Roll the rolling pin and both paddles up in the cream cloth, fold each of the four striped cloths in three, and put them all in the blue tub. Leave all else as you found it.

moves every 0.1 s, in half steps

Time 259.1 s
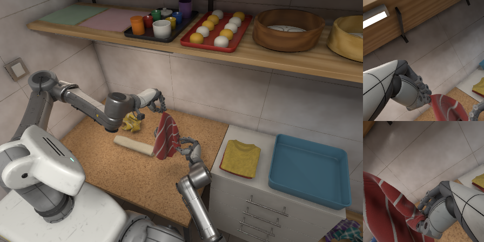C545 R487706423426529561564501577031t514526634i526572635m506573635r489543569e525727293 L471657432533590529447543427000t517460635i526449635m508449635r489453560e358623433

Rm501508500 Lt502481493
Rt500499500 Lt502481493
Lt502481493
Lt502481493
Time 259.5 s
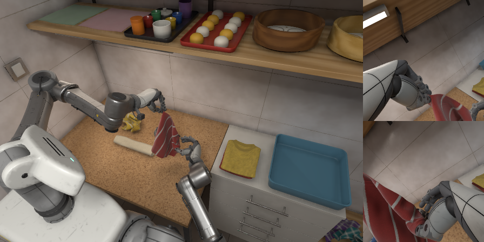C545 R487706423426529561564501577040t514523634i526578635m507579635r489544571e525727293 L471657432533590529447543427000t517460635i526449635m508449635r489453560e358623433

Lt502481493
Lt502481493
Lt502481493
Lt502481493
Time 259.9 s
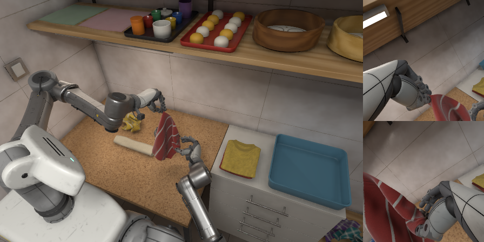C545 R487706423426529561564501577040t514523634i526578635m507579635r489544571e525727293 L471657432533590529447543427000t517460635i526449635m508449635r489453560e358623433

Lt502481493
Lt502481493
Lt502481493
Lt502481493
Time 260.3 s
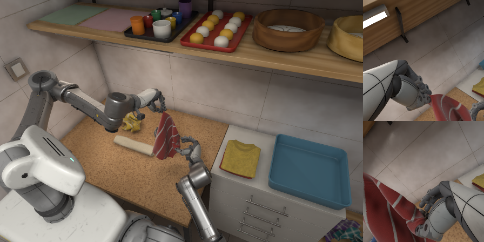C545 R487706423426529561564501577040t514523634i526578635m507579635r489544571e525727293 L471657432533590529447543427000t517460635i526449635m508449635r489453560e358623433

Lt502481493
Lt502481493
Lt502481493
Lt502481493
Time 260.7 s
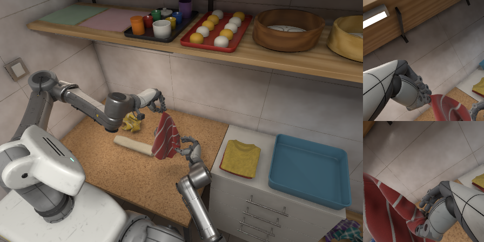C545 R487706423426529561564501577040t514523634i526578635m507579635r489544571e525727293 L471657432533590529447543427000t517460635i526449635m508449635r489453560e358623433

Lt502481493
Lt502481493
Lt502481493
Lt502481493
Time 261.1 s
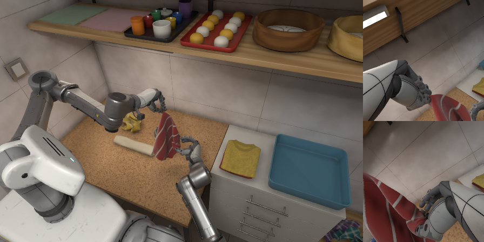C545 R487706423426529561564501577040t514523634i526578635m507579635r489544571e525727293 L471657432533590529447543427000t517460635i526449635m508449635r489453560e358623433

R501498497 Lt502481493
R504500495 Lt502481493
R508500491 Lt502481493
R515500487 Lt502481493
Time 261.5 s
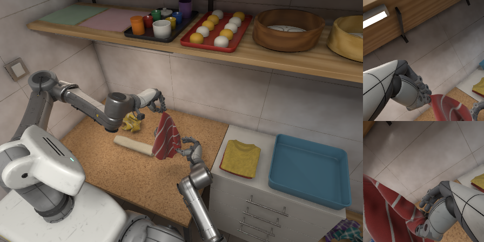C545 R488706422426529561564501577040t514523634i526578635m507579635r489544571e526726292 L471657432533590529447543427000t517460635i526449635m508449635r489453560e358623433

R518500483503500501500 Lt502481493
R521502481 Lt502481493
R523502480503502501500 Lt502481493
R524500482501502502500 Lt502481493
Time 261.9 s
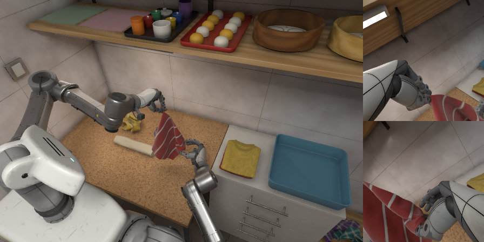C545 R493707418427528562565500576040t514523634i526579635m507579635r489544571e528725287 L471657432533590529447543427000t517460635i526449635m508449635r489453560e358623433

R523500480501500502500 Lt502481493
R523500480501500502500 Lt502481493
R523502480503500501500 Lt502481493
R522502483503500501500 Lt502481493
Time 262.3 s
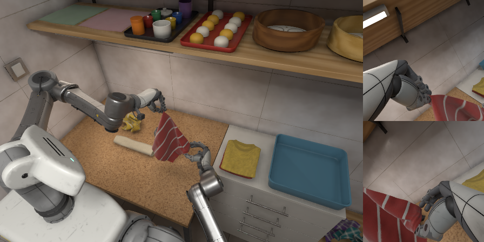C545 R497707415426526562565500576040t514523634i526579635m507579635r489544571e531723281 L471657432533590529447543427000t517460635i526449635m508449635r489453560e358623433

R519500485 Lt502481493
R514500488501500502500 Lt502481493
R508500491 Lt502481493
Lt502481493
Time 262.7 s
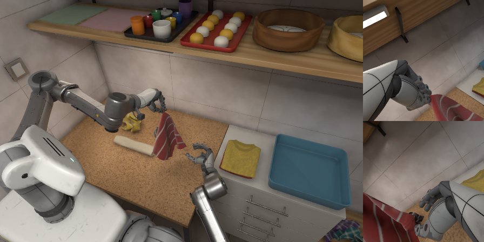C545 R501707413426525562564500576040t514523634i526579635m507579635r489544571e533722278 L471657432533590529447543427000t517460635i526449635m508449635r489453560e358623433

R501498497 Lt502481493
Lt502481493
Lt502481493
Lt502481493
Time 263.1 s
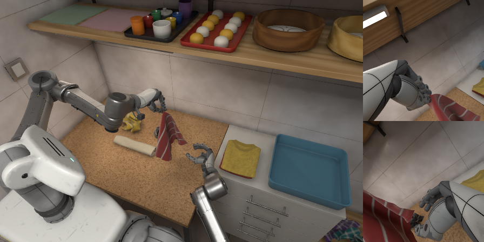C545 R501707412426525562564500576040t514523634i526579635m507579635r489544571e533722278 L471657432533590529447543427000t517460635i526449635m508449635r489453560e358623433

Lt502481493
Lt502481493
Lt502481493
Lt502481493
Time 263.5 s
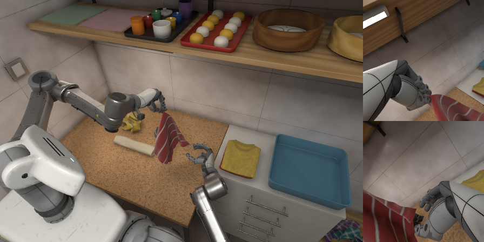C545 R501707412426525562564500576040t514523634i526579635m507579635r489544571e533722278 L471657432533590529447543427000t517460635i526449635m508449635r489453560e358623433

Lt502481493
Lt502481493
Lt502481493
Lt502481493
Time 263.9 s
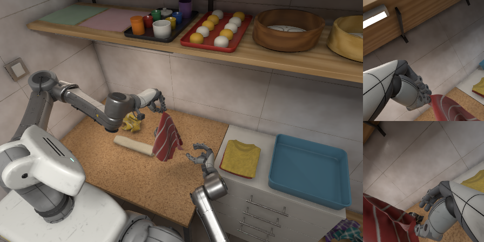C545 R501707412426525562564500576040t514523634i526579635m507579635r489544571e533722278 L471657432533590529447543427000t517460635i526449635m508449635r489453560e358623433

Lt502481493
Lt502481493
Lt502481493
Lt502481493
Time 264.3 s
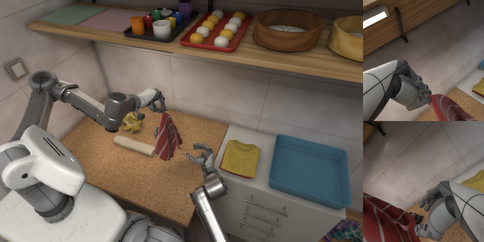C545 R501707412426525562564500576040t514523634i526579635m507579635r489544571e533722278 L471657432533590529447543427000t517460635i526449635m508449635r489453560e358623433

Lt502481493
Lt502481493
Lt502481493
Lt502481493
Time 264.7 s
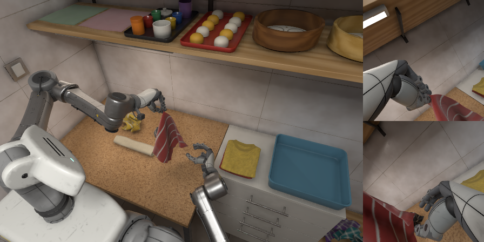C545 R501707412426525562564500576040t514523634i526579635m507579635r489544571e533722278 L471657432533590529447543427000t517460635i526449635m508449635r489453560e358623433

Lt502481493
Lt502481493
Lt502481493
Lt502481493
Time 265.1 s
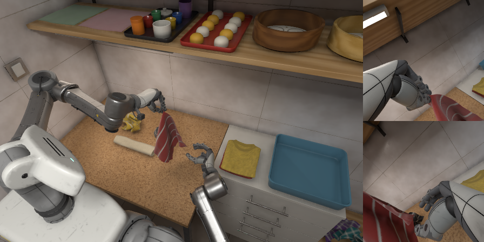C545 R501707412426525562564500576040t514523634i526579635m507579635r489544571e533722278 L471657432533590529447543427000t517460635i526449635m508449635r489453560e358623433

Lt502481493
Lt502481493
Lt502481493
Lt502481493
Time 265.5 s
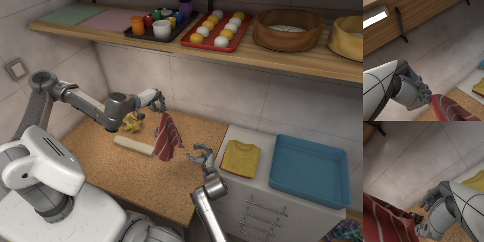C545 R501707412426525562564500576040t514523634i526579635m507579635r489544571e533722278 L471657432533590529447543427000t517460635i526449635m508449635r489453560e358623433

Lt502481493
Lt502481493
Lt502481493
Lt502481493
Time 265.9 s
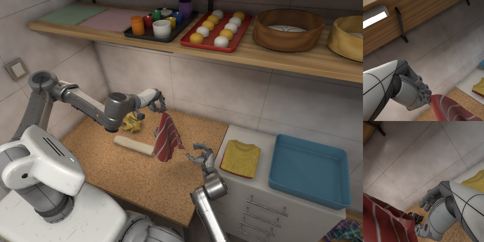C545 R501707412426525562564500576040t514523634i526579635m507579635r489544571e533722278 L471657432533590529447543427000t517460635i526449635m508449635r489453560e358623433

Lt502481493
Lt502481493
Lt502481493
Lt502481493
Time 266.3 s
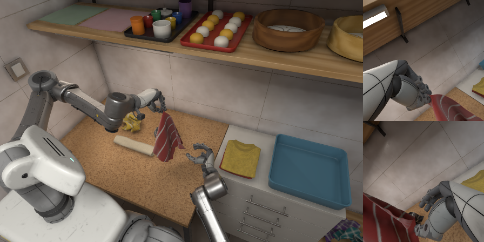C545 R501707412426525562564500576040t514523634i526579635m507579635r489544571e533722278 L471657432533590529447543427000t517460635i526449635m508449635r489453560e358623433

Lt502481493
Lt502481493
Lt502481493
Lt502481493
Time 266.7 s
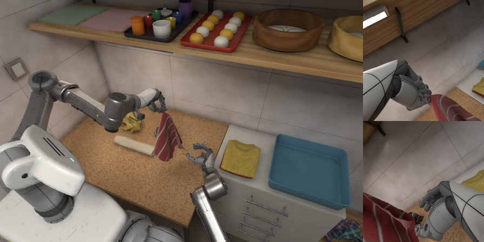C545 R501707412426525562564500576040t514523634i526579635m507579635r489544571e533722278 L471657432533590529447543427000t517460635i526449635m508449635r489453560e358623433

Lt502481493
Lt502481493
Lt502481493
Lt502481493
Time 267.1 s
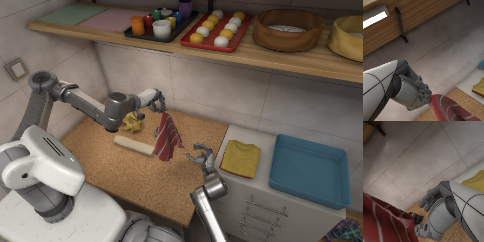C545 R501707412426525562564500576040t514523634i526579635m507579635r489544571e533722278 L471657432533590529447543427000t517460635i526449635m508449635r489453560e358623433

Lt502481493
Lt502481493
Lt502481493
Lt502481493
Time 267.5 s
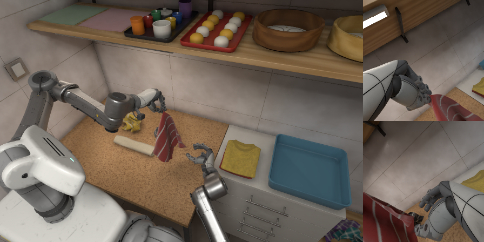C545 R501707412426525562564500576040t514523634i526579635m507579635r489544571e533722278 L471657432533590529447543427000t517460635i526449635m508449635r489453560e358623433

Lt502481493
Lt502481493
Lt502481493
Lt502481493
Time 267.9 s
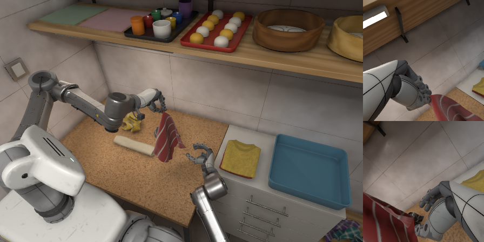C545 R501707412426525562564500576040t514523634i526579635m507579635r489544571e533722278 L471657432533590529447543427000t517460635i526449635m508449635r489453560e358623433

Lt502481493
Lt502481493
Lt502481493
Lt502481493
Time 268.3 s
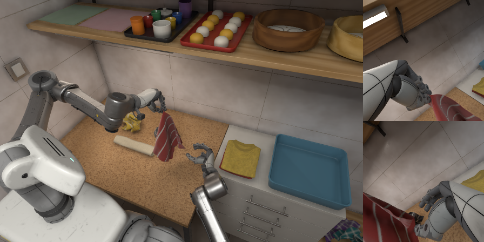C545 R501707412426525562564500576040t514523634i526579635m507579635r489544571e533722278 L471657432533590529447543427000t517460635i526449635m508449635r489453560e358623433

Lt502481493
Lt502481493
Lt502481493
Lt502481493
R495496498 Lt502481493
R489496501499500498500 Lt502481493
R481494506498498497500 Lt502481493
R474490510497498495500 Lt502481493
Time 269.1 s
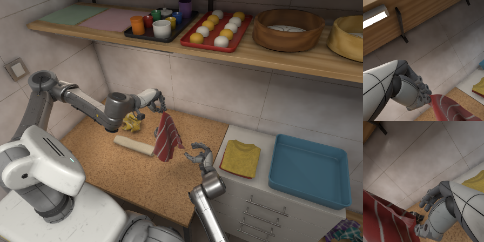C545 R499707413426527562564499577040t514523634i526579635m507579635r489544571e533722279 L471657432533590529447543427000t517460635i526449635m508449635r489453560e358623433

R467488512495496496500 Lt502481493
R463488512495496496500e505498534 Lt502481493
R466490513497496495500 Lt502481493
R466488513497496495500 Lt502481493
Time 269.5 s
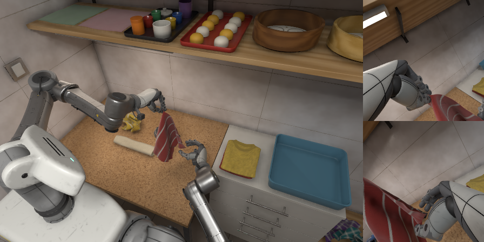C545 R492705416426531559562500578040t514523634i526579635m507579635r489544571e533722285 L471657432533590529447543427000t517460635i526449635m508449635r489453560e358623433

R471490510495496496500 Lt502481493
R476492507 Lt502481493
R484494504498498497500 Lt502481493
Lt502481493
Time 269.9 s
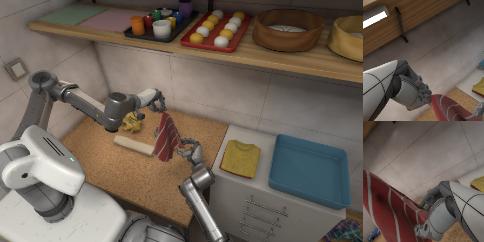C545 R488704418425534557561500579040t514523634i526579635m507579635r489544571e532723290 L471657432533590529447543427000t517460635i526449635m508449635r489453560e358623433

Lt502481493
Lt502481493
Lt502481493
Lt502481493
Rt500503501i500497500m500496500 Lt502481493
Rt501505501i500495500m500495500 Lt502481493
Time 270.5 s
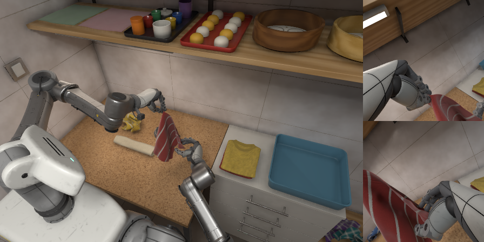C545 R488704418425534557561500580039t514523634i526578635m507578635r489544571e533722291 L471657432533590529447543427000t517460635i526449635m508449635r489453560e358623433

Rm500495500 Lt502481493
Rt501505500i500495500m500495500 Lt502481493
Rt501505500i500495500m500495500 Lt502481493
Rt501505500i500495500m500495500 Lt502481493
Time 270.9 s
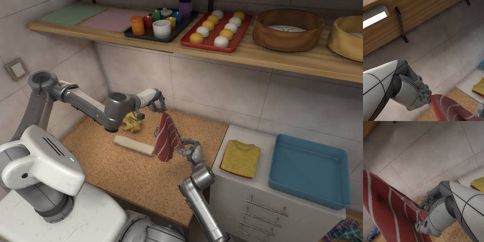C545 R488704418425534557561500580024t515530635i526570635m507570635r489544571e533722291 L471657432533590529447543427000t517460635i526449635m508449635r489453560e358623433

Rt501505500i500495500m500495500 Lt502481493
Rt501505500i500495500m500495500 Lt502481493
Rt501505500i500495500m500495500 Lt502481493
Rt501505500i500495500m500495500 Lt502481493
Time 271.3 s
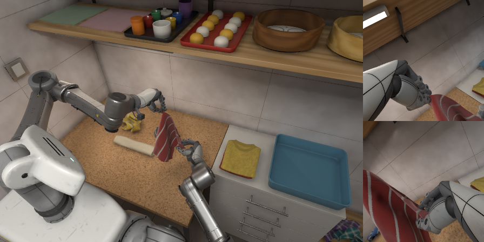C545 R488704418425534557561500580012t516536635i526564636m507564635r489544571e533722291 L471657432533590529447543427000t517460635i526449635m508449635r489453560e358623433

Rt501505500i500495500m500495500 Lt502481493
Rt501505500i500495500m500495500 Lt502481493
Rt501505500i500494500m500495500 Lt502481493
Rt501505500i500494500m500495500 Lt502481493
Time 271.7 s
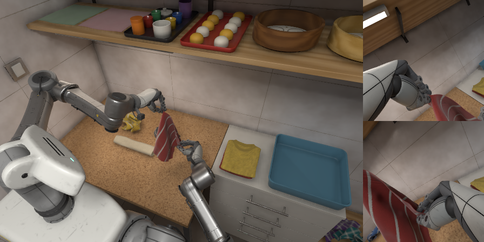C545 R488704418425534557561500580001t517542635i526559636m507558636r489544571e533722291 L471657432533590529447543427000t517460635i526449635m508449635r489453560e358623433

Rt501505500i500494500m500494500 Lt502481493
Rt501505500i500494499m500494500 Lt502481493
Rt501507499 Lt502481493
Rt501510497i498495498m500495497 Lt502481493
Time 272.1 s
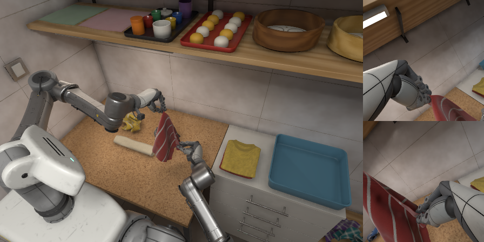C545 R488704418425534557561500580000t517542636i527554636m507555637r489544571e533722291 L471657432533590529447543427000t517460635i526449635m508449635r489453560e358623433

Rt502518494i497491497m499491495r500500497 Lt502481493
Rt503523491i496489495m498489493 Lt502481493
Rt503523492r500500497 Lt502481493
Rt503522492r500500497 Lt502481493
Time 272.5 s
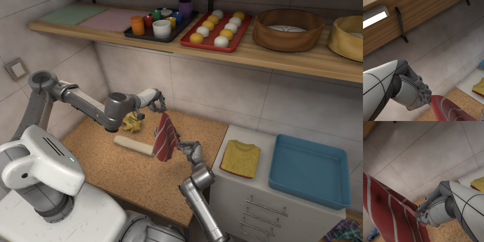C545 R488704418425534557561500580000t517545635i527555636m505553635r489544568e533722291 L471657432533590529447543427000t517460635i526449635m508449635r489453560e358623433

Rt502521492r500500497 Lt502481493
Rt502521492r500500497 Lt502481493
Rt502521492r500501497 Lt502481493
Rt502521492r500501497 Lt502481493
Rt502521492r500501497 Lt502481493
